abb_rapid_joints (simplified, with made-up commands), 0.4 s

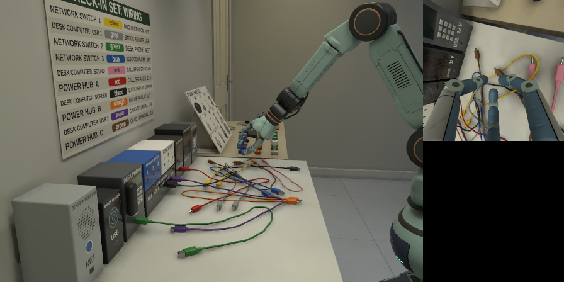R joints 31 12 116 86 19 82, 508 -239 66, 65 -10 -76, -75 12 -65, 22, tips 0 -19 146, 16 9 146, -16 9 146. Torso joints 115. Base. Camera 393 1000 381, 18 -96 -22, -98 -19 -1
MoveAbsJ [31.3,12.0,116.1,85.8,18.8,81.9], v10, fine, tool0;
g_MoveTo 21.6;
Set_thumb [0.0,-19.5,146.1];
Set_index [15.8,9.4,146.2];
Set_middle [-16.1,9.1,146.4];
Set_torso [115.1];
Set_base [0.0,0.0,0.0];

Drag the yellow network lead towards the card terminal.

MoveAbsJ [31.2,12.1,110.6,51.6,22.7,114.6], v400, fine, tool0;
g_MoveTo 22.5;
Set_thumb [0.0,-18.8,147.0];
Set_index [16.3,9.8,146.5];
Set_middle [-16.8,9.4,146.7];
Set_base [0.0,0.1,0.0];
